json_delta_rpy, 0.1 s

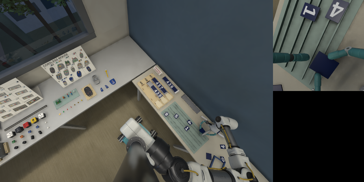R 451 -400 13, -35 8 -93, 90 -25 -36, 47, tips 0 -29 173, 27 14 173, -27 14 173. Base. Camera 20 28 1144, 26 26 -93, 69 -72 -1

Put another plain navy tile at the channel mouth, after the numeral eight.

{"arm": {"position": {"x": 0.8, "y": 8.3, "z": 1.8}, "rotation": {"roll": 0.2, "pitch": -0.5, "yaw": 1.0}, "grip": 0.18}}
